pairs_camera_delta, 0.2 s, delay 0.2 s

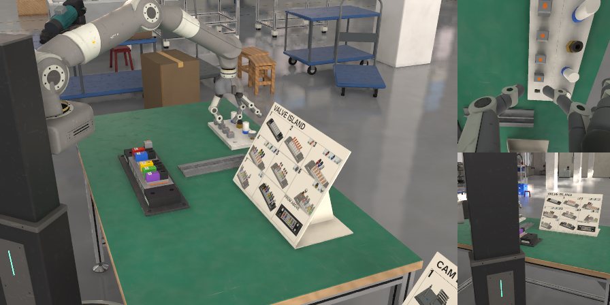R -3 -131 1957, -1 91 41, 93 -15 34, 35, tips 0 -31 176, 30 125 157, 0 28 178, -30 125 157. Base. Camera 809, 0 -91 -42

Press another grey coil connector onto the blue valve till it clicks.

position x=+12 y=+15 z=+16 rotation rx=+0.5 ry=+0.2 rz=-0.4 thumb thumb_x=+0 thumb_y=+0 thumb_z=+0 index index_x=+0 index_y=-1 index_z=+1 middle middle_x=+0 middle_y=-1 middle_z=+0 ring ring_x=+0 ring_y=+0 ring_z=+0 | base forward=+0 left=+0 turn_left=+0.0
